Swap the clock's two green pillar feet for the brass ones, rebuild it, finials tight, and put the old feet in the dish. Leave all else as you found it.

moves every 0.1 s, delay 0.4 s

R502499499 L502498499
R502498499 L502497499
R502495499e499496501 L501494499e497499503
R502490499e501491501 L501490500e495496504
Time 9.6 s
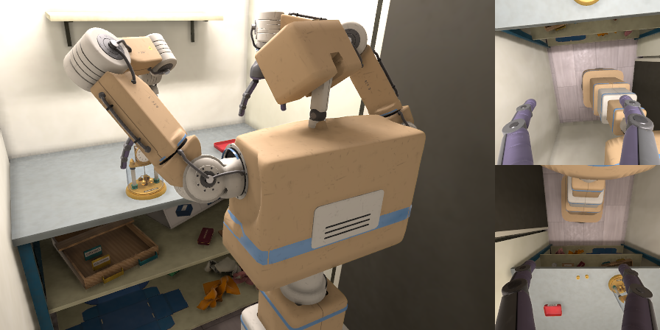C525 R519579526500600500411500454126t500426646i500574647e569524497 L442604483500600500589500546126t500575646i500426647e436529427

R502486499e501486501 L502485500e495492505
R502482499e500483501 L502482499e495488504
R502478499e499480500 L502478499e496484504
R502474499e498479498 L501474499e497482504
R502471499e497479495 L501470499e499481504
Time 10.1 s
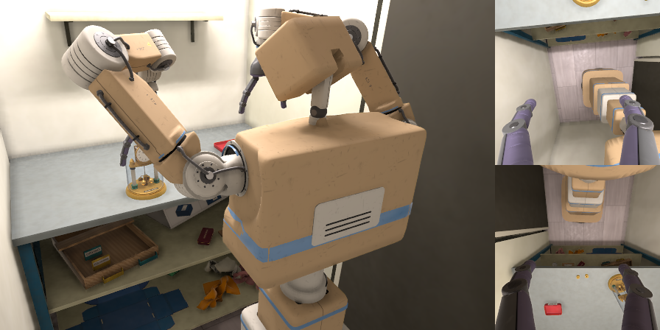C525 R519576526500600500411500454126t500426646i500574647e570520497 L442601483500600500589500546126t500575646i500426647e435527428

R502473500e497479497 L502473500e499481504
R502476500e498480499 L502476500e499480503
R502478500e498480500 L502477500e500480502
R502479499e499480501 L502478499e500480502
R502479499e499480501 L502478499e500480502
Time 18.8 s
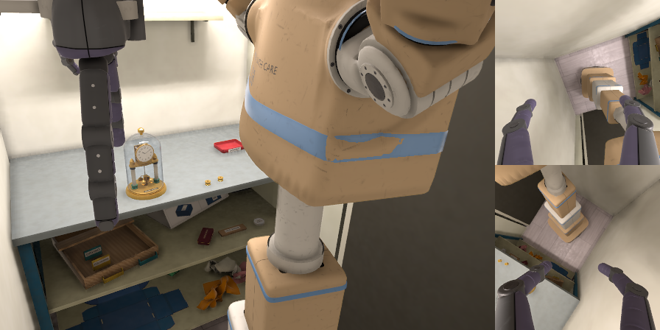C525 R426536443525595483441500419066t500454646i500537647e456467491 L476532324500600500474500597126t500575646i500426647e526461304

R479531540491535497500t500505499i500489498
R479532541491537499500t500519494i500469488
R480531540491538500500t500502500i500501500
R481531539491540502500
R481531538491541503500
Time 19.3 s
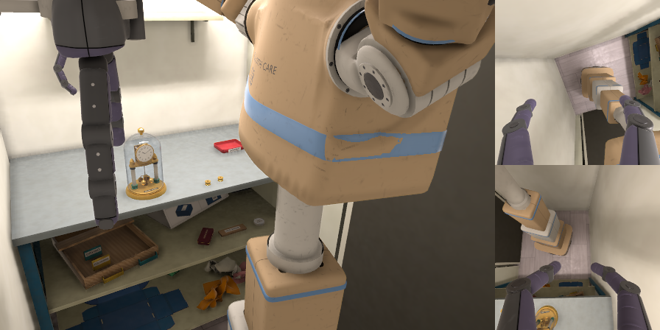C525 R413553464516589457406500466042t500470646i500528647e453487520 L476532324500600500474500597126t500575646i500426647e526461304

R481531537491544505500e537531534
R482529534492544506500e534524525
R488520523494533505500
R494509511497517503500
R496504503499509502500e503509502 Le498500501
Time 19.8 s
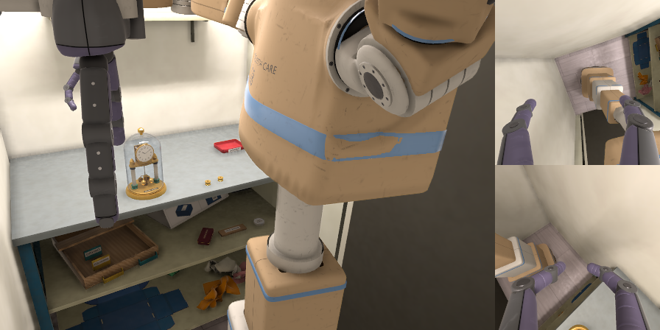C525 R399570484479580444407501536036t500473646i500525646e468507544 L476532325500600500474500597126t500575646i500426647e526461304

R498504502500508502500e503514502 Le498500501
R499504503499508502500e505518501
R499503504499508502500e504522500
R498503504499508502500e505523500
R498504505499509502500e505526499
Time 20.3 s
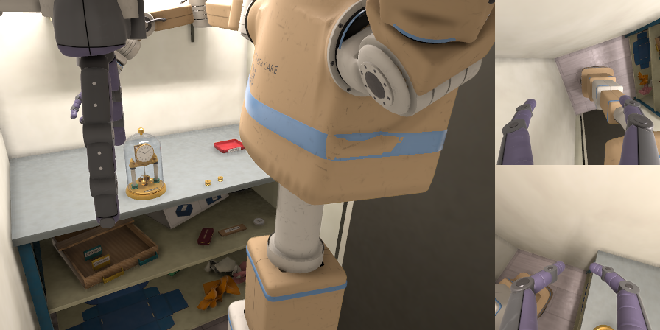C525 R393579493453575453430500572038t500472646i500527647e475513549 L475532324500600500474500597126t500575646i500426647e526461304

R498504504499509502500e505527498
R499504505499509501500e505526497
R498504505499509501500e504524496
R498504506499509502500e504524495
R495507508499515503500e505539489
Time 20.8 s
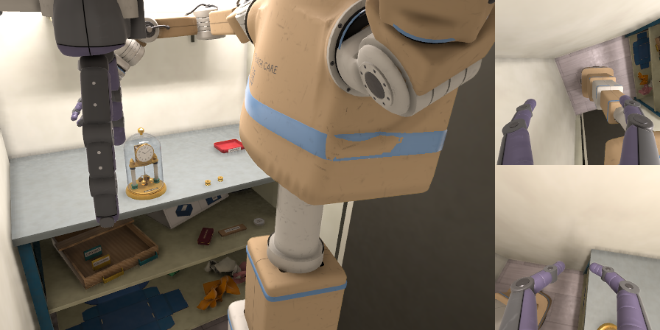C525 R391581496444573460442500581038t500472646i500527647e478525549 L476532324500600500474500597126t500575646i500426647e526461304

R492511512499525504500e507557478
R491515516499531505500e508561471
R490516518500535505500e506557465
R490515517501537506500e505552460
R500513519501534504500e510542465
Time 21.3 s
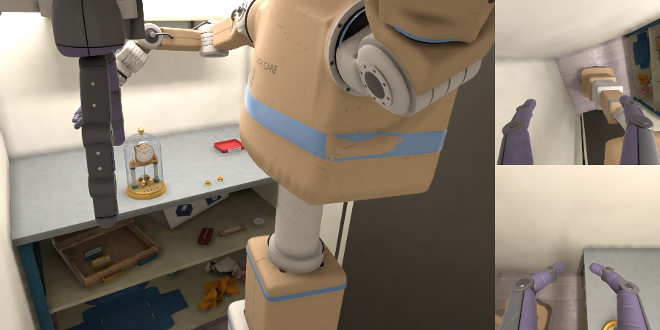C525 R388585500435570471460500592038t500472646i500527647e482542545 L476532324500600500474500597126t500575646i500426647e526461304

R518510526500524502500e523531477
R531505532500516501500e534523488
R537503538501513501500e539518492
R538503539501512501500e538515492
R539504540501513501500e537508498
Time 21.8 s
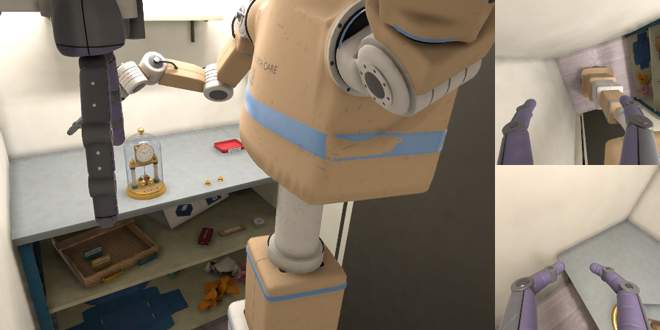C525 R384594511425565513517500599038t500472646i500527647e489566530 L475532324500600500474500597126t500575646i500426647e526461304

R537504539501513501500e534500504
R536504539501512500500e532500500
R537504539501512500500e530500497
R538504539500512500500e529498499
R533503534500511500500
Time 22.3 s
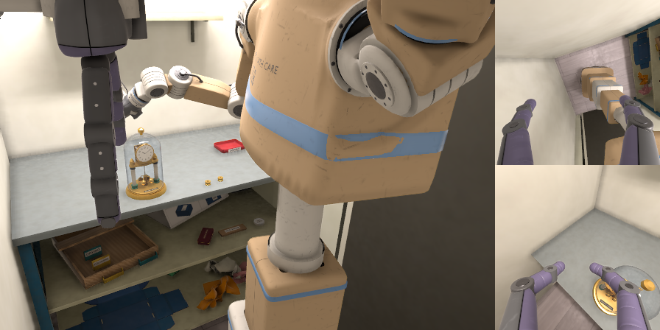C525 R402597533430565530539500592038t500472646i500527647e510573528 L476532324500600500474500597126t500575646i500426647e526461304

R526502527500509500500
R515501516501505500500
R507500507
hold
hold
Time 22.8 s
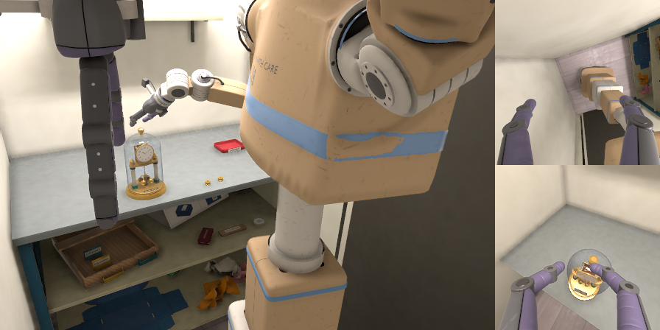C525 R419600553437565543557500582038t500472646i500527647e524572527 L476532324500600500474500597126t500575646i500426647e526461304

hold
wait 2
R502497499
hold
R502497499
hold
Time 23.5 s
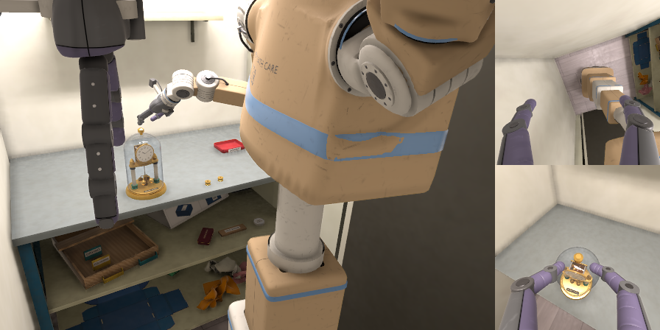C525 R422601556438564545559500581038t500472646i500527647e525571527 L476532324500600500474500597126t500575646i500426647e526461304

hold
hold
Re496508489
Re492518473
Re488522463
R501498499e485520461
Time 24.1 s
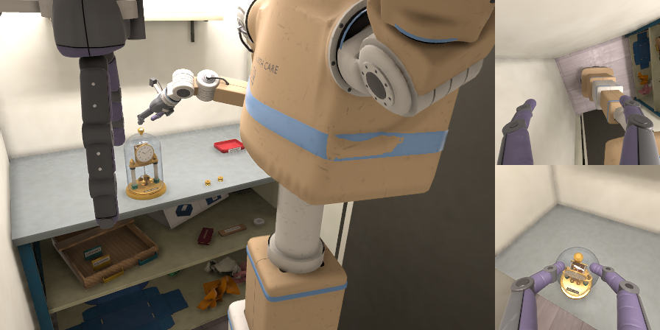C525 R422600556438564545559500581038t500472646i500527647e525572527 L476532324500600500474500597126t500575646i500426647e526461304

Re483517461
Re483512467
hold
hold
hold
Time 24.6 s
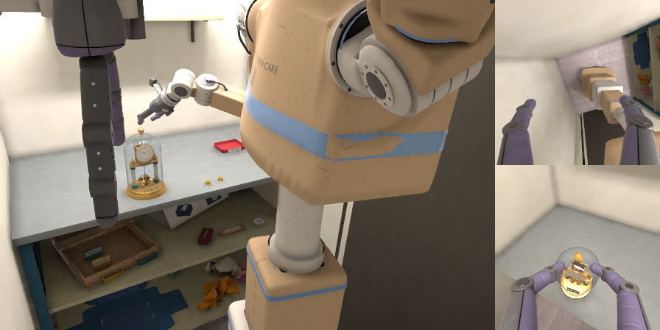C525 R422600556438564545559500581038t500472646i500527647e520581509 L476532324500600500474500597126t500575646i500426647e526461304

hold
R501499500
R499500501
R495504504499500501500
R491509508
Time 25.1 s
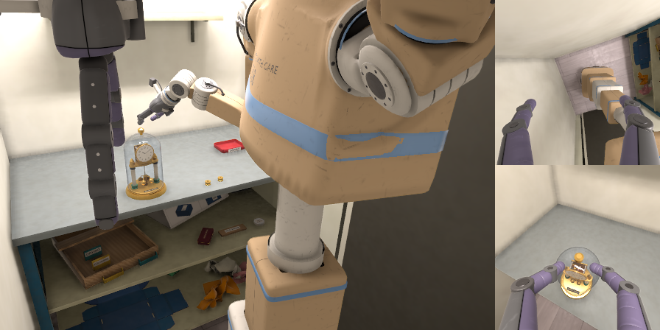C525 R422600556438564545559500581038t500472646i500527647e518583504 L476532324500600500474500597126t500575646i500426647e526461304

R488514513
R488517514
R490518512
R494516508
R498510503
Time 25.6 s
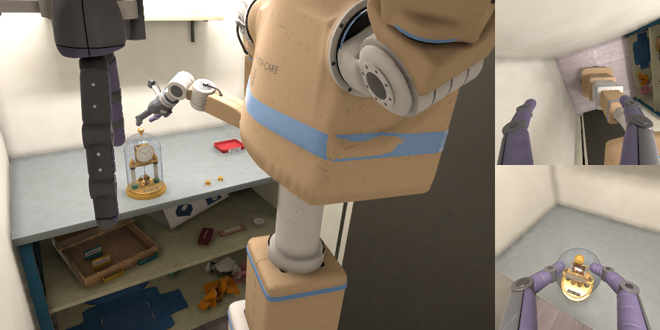C525 R419603558438564545559501581038t500472646i500527647e515583506 L476532324500600500474500597126t500575646i500426647e526461304

R501505500
hold
hold
R501499500
hold
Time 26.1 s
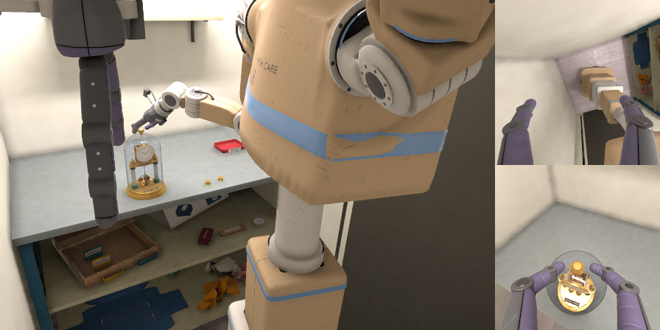C525 R414612563438564545559501581038t500472646i500527647e512582508 L476532324500600500474500597126t500575646i500426647e526461304

Rt500505500i500495500
hold
Rt500505500i500495500
Rt500505500i500495500
Rt500505500i500495500
Rt500505500i500495500
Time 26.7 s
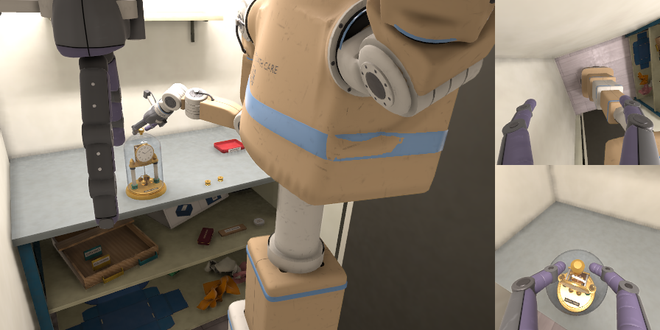C525 R414612563438564545559501581031t500476646i500524647e512582508 L476532324500600500474500597126t500575646i500426647e526461304

Rt500505500i500495500
Rt500501500i500495500
Rt500508497i500488496
Rt500518492i500474487
Rt500527486i500463478
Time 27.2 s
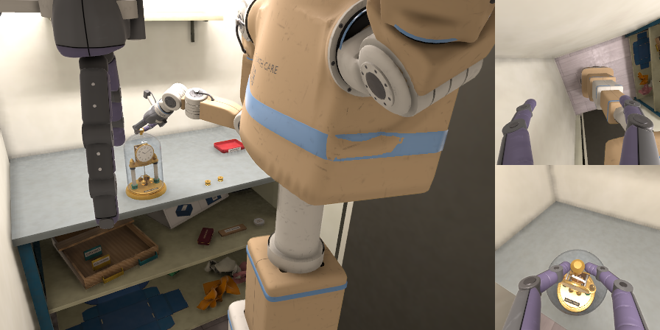C525 R415612563438564545559501581018t500482646i500517647e512582508 L476532324500600500474500597126t500575646i500426647e526461304

hold
R501496499
R502490500
R501480500501500500500i500463478
R501468500
R501458499
R501453499
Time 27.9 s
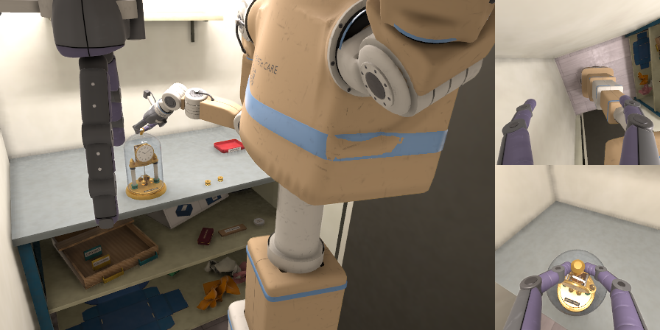C525 R415611563438564545559501581015t500484645i500516646e512582508 L476532324500600500474500597126t500575646i500426647e526461304

R501449500
R501449500
R501449500
R501449500
R501452500
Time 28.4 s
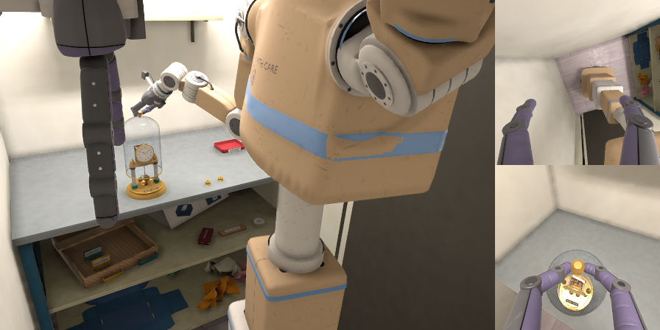C525 R415591563438564546559500581015t500484645i500516646e503582505 L476532324500600500474500597126t500575646i500426647e526461304

R502457499e461481500
R498465497500499500500e472484504
R489476492500498500500e484489507
R478487485500496500500
R467496477500493500500
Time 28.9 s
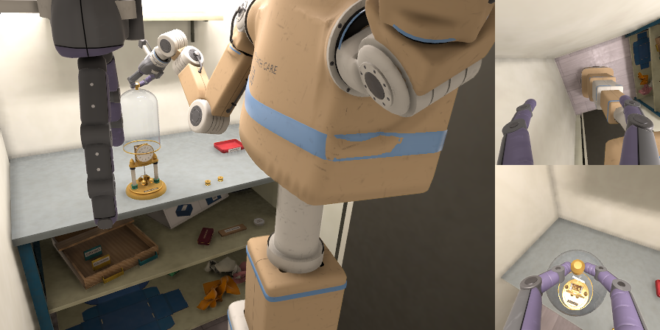C525 R414568562438564545559500581015t500484645i500516646e477575496 L475532324500600500474500597126t500575646i500426647e526461304

R459503471500491500500
R456506469500490501500
R455508469500490501500
R456508469500490501500
R455509468500490501500
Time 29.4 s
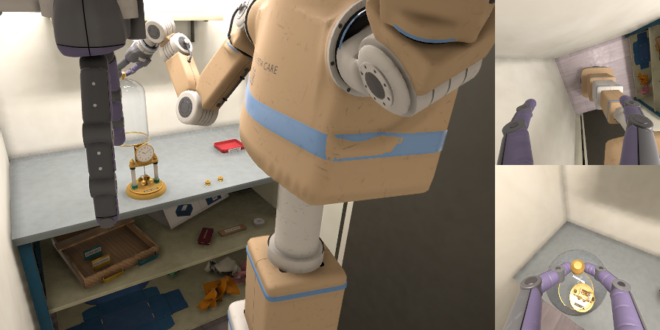C525 R401563553435565540552500585015t500484645i500516646e473572500 L475532324500600500474500597126t500575646i500426647e526461304

R456508469499489501500
R458511471499490501500
R461516473500491501500e491488512
R467526476500492501500e496491512
R474537481499493501500
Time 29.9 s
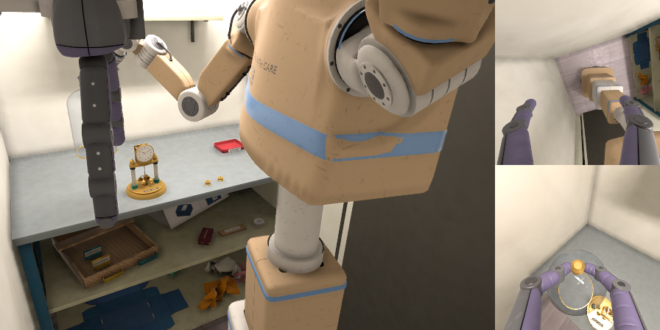C525 R378568536429565528537499593015t500484645i500516646e472569508 L475532324500600500474500597126t500575646i500426647e526461304

R481546486499495501500
R488553490500497501500
R493553493500498501500
R496554495500498501500
R498547497e498501496
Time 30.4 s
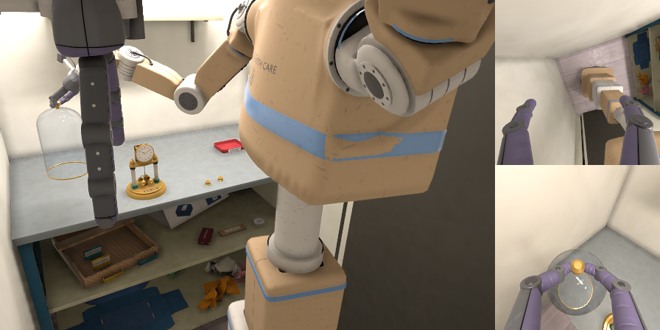C525 R361585524426565519525500597015t500484645i500516646e470565512 L475532324500600500474500597126t500575646i500426647e526461304

R501537498e497500496
R502526499
R502515499
R502507499
hold
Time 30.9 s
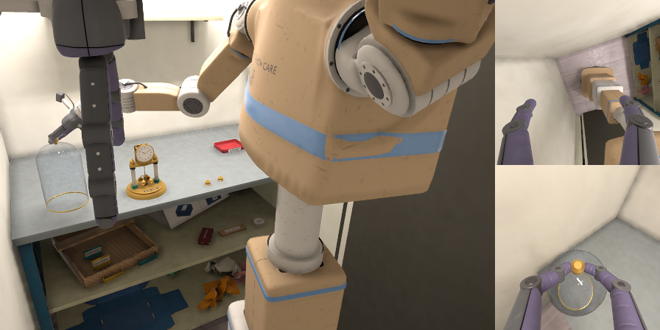C525 R359611522426565517522500597015t500484645i500516646e471567510 L475532324500600500474500597126t500575646i500426647e526461304

hold
hold
hold
R501498499t500521491i500469484
Rt500508497i500487495
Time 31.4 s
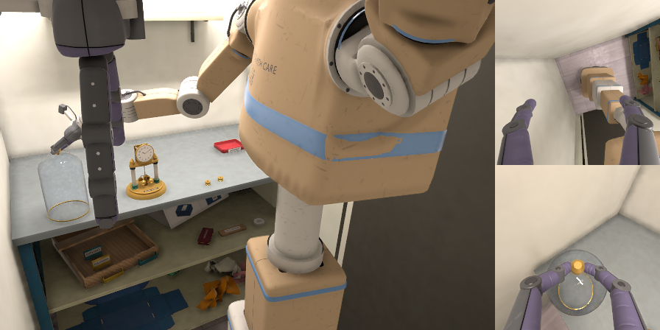C525 R359616522425564517523500597015t500484645i500516646e470567509 L475532324500600500474500597126t500575646i500426647e526461304

Rt500499500i500501500
Rt500497500i500503500
Rt500496500i500504500
Rt500485500i500515500
Rt500487500i500514500
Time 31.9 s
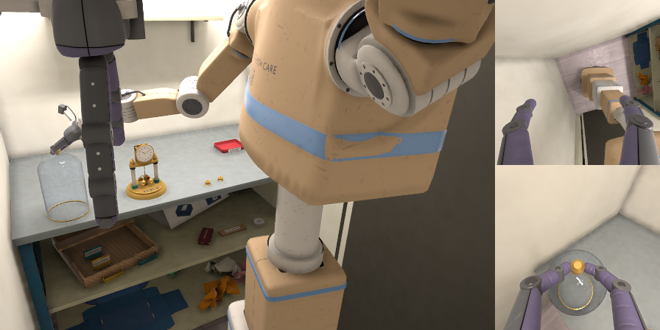C525 R358616522425564517523500597017t500483646i500517647e470567509 L475532324500600500474500597126t500575646i500426647e526461304

Ri500509500
hold
R502498500
R502497500
R502490500
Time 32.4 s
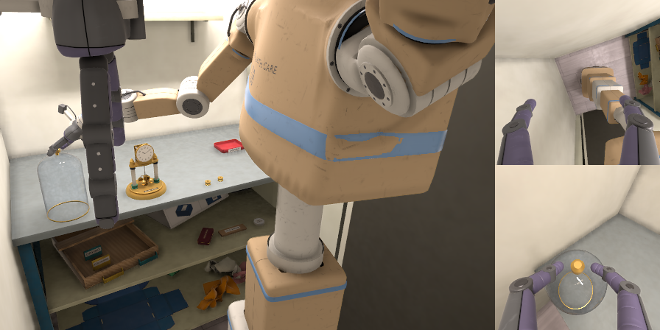C525 R359616522425564517523500597046t500468646i500531647e470567509 L476532324500600500474500597126t500575646i500426647e526461304

R503481500
R510470502500499498500
R520463504499498496500
R535470507499497492500
R547483511499496489500e518508507
R553496513499495488500e516509501
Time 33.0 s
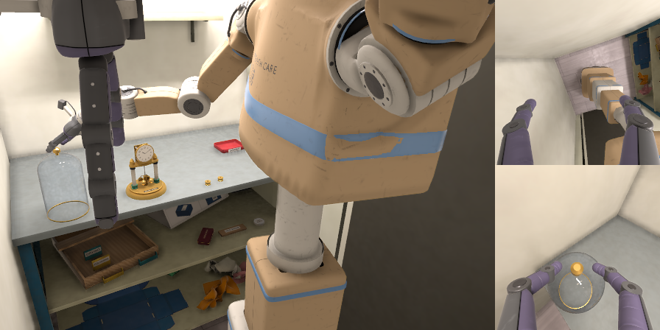C525 R360609522426565517522500598047t500468646i500531647e472567511 L475532324500600500474500597126t500575646i500426647e526461304

R555503513499495487500
R553508512499495487500
R553508512500494486500
R553507513501494486500e478500466
R553507513501495487500e465493453
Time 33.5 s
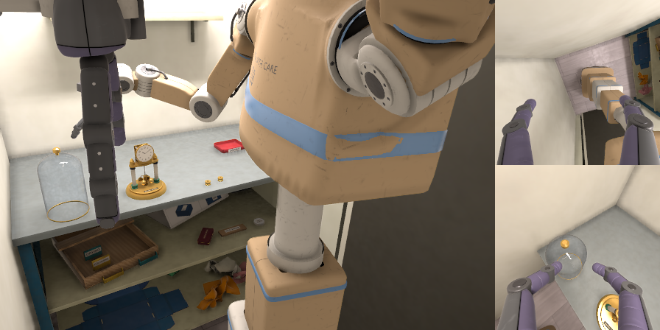C525 R382602528437577512515497599047t500468646i500531647e481573512 L476532324500600500474500597126t500575646i500426647e526461304

R553509511501495486500e465488451
R555510508501494485500e476489462
R556509508502493485500e492496477
R556508509502494486500e505504488
R555508511502494486500e514510494
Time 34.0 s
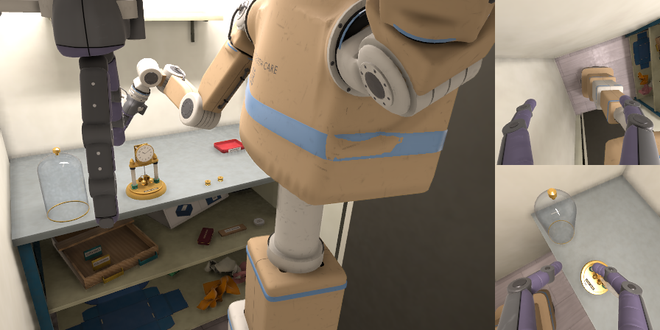C525 R409607537454588509505493600047t500468646i500531647e472572492 L475532324500600500474500597126t500575646i500426647e526461304

R554508512503494487500e517512499
R554508511504493487500
R551508510504494488500
R541506508503495490500e518510503
R530504506502497493500e516509503
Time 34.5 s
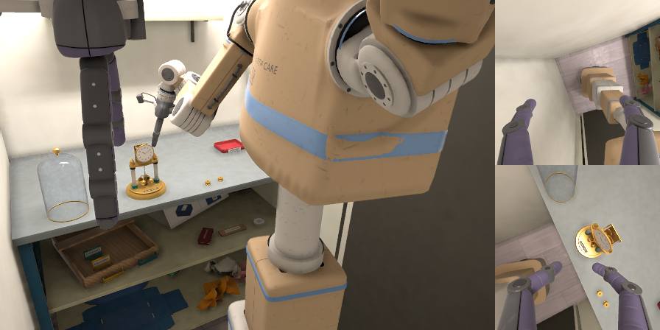C525 R437613544474596509491488599047t500468646i500531647e473573485 L476532324500600500474500597126t500575646i500426647e526461304

R516501503501498496500
hold
hold
hold
R501499500
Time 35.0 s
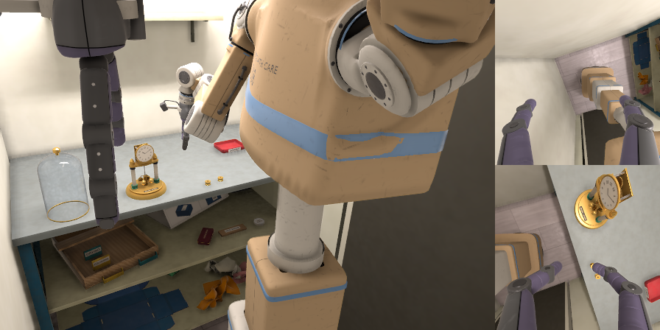C525 R456616548488598513481485597047t500468646i500531647e480577486 L476532324500600500474500597126t500575646i500426647e526461304

hold
R501499501
R501499501
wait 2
B499499502
B496493508
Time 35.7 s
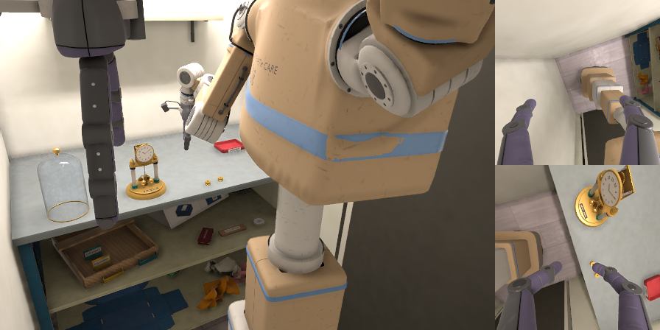C525 R456616549488598513481485597047t500468646i500531647e480577486 L476532324500600500474500597126t500575646i500426647e526461304

B491485518
B485477528
B481470537
B478463544
B475458550
B472454555
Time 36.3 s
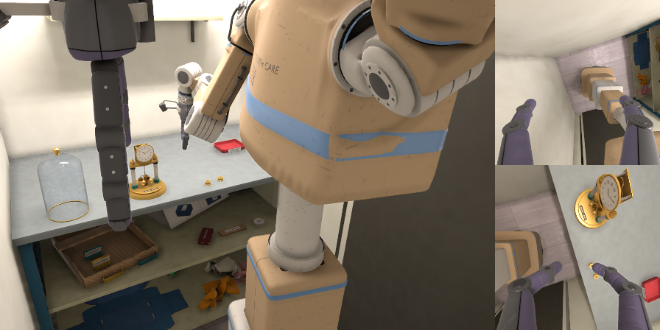C525 R452616549488598513478485596047t500468646i500531647e479577490 L480532326500600500471500596126t500575646i500426647e534461310

B472452557
B472453556
B473455554
B474457551
B477462546
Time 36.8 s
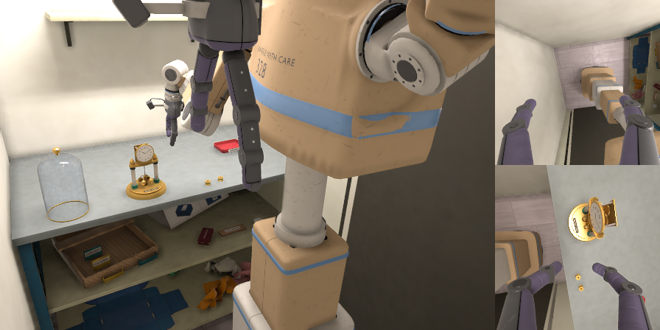C525 R437616557486598510461485591047t500468646i500531647e473577503 L503532342500600500455500589126t500575646i500426647e560461336

R501499500 B481468538
B486476529
B490485519
B495493509
hold
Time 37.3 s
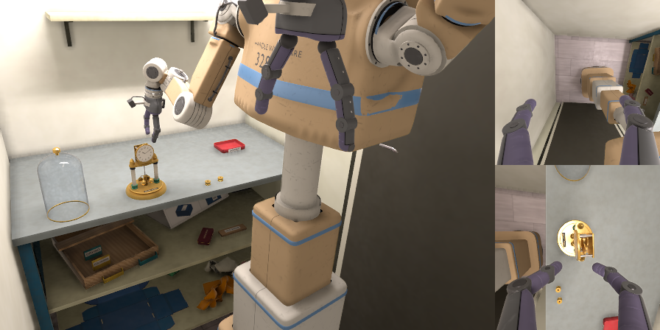C525 R419616562484598507445485583047t500468646i500531647e465577515 L524532363500600500439500579126t500575646i500426647e579461365

hold
hold
hold
hold
hold
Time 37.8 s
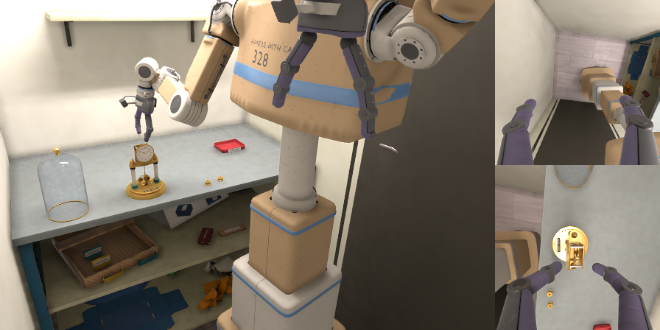C525 R415616562484598507442485580047t500468646i500531647e464577516 L528532367500600500436500576126t500575646i500426647e582461371

hold
hold
R499506500498500497500
R496515501497500493500
R496524502495500489500
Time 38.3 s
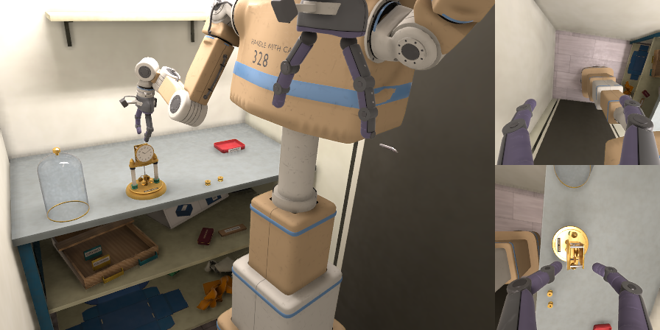C525 R415616563484598506442485580047t500468646i500531647e464577517 L528532368500600500436500577126t500575646i500426647e583461371

R498527502495500488500
R501521502496499492500
R502512501
R502504500
hold
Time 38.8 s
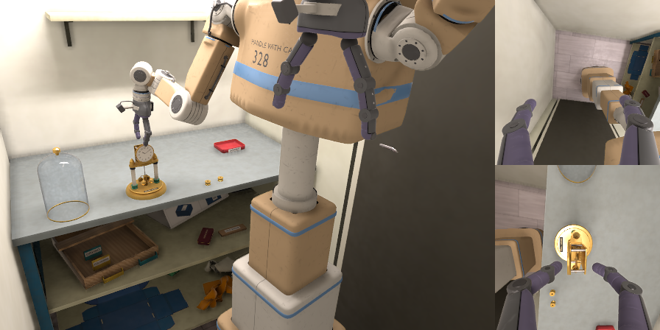C525 R414624563496600502441496580047t500468646i500531647e463579526 L528532368500600500436500577126t500575646i500426647e583461371

L502499500
hold
hold
hold
Rt500505500i500495500
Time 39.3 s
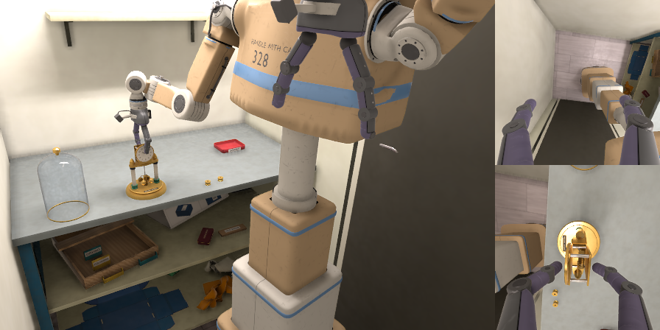C525 R414629563500600500440500580047t500468646i500531647e464579529 L528532368500600500436500577126t500575646i500426647e583461371

hold
Rt500505500i500495500
Rt500505500i500495500
Rt500504500i500495500
Rt500504500i500499500
Rt500503499i500494498
Rt500510497i500482494
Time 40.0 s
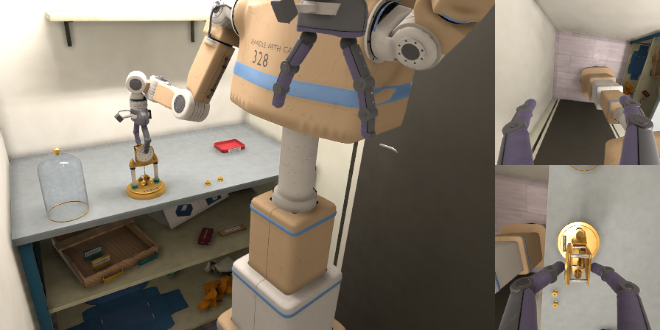C525 R414629563500600500440500580037t500473646i500526647e464579529 L528532368500600500436500577126t500575646i500426647e583461371

Rt500517494i500472489
Rt500519493i500471488
R501494500t500520492i500471488
R501487500501501501500
R501478502502501505500
R503469505504500509500
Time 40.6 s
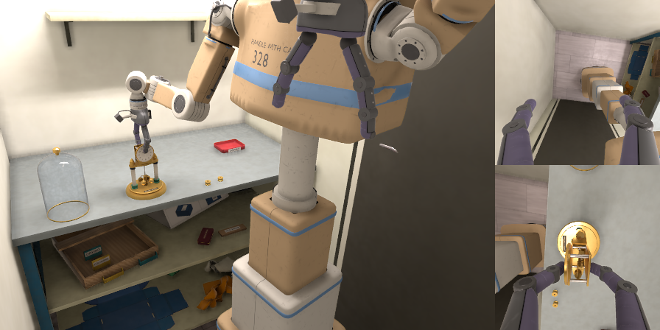C525 R414629563500600500440500580030t500476646i500523646e464579529 L528532368500600500436500577126t500575646i500426647e583461371

R504469512506500511500
R506481521507501510500
R507499531507501508500
R506516538506501507500
R506528541505500505500
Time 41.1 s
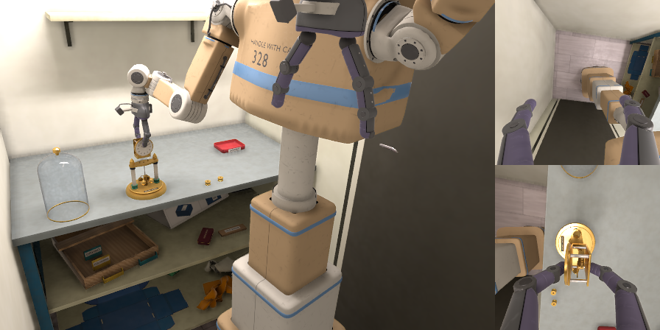C525 R414620565491600503441492580030t500477645i500523646e462578522 L528532368500600500436500577126t500575646i500426647e583461371

R505533538504500502500
R505537534502500498500
R504540531499500495500
R504543528495500493500
R503545522492500491500
